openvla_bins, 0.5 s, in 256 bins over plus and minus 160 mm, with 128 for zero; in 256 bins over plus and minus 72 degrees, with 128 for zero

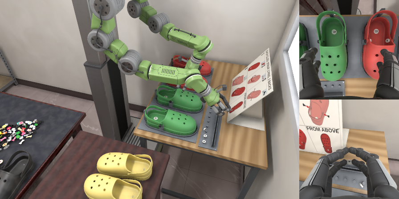R 382 50 1101, 73 58 37, -17 67 -72, 0, tips 18 -7 146, 18 6 145, -18 14 146, -18 -14 146. L 205 -114 1287, -27 64 72, 37 -62 69, 126, tips 19 84 141, 18 -84 141, -18 -84 140, -18 84 141. Base. Camera 898, -3 -75 -66

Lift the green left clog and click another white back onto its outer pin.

132 126 112 128 127 127 0 128 128 128 128 128 128 128 128 128 128 128 128 93 159 109 129 125 127 255 128 128 128 128 128 128 128 128 128 128 128 128 128 128 128
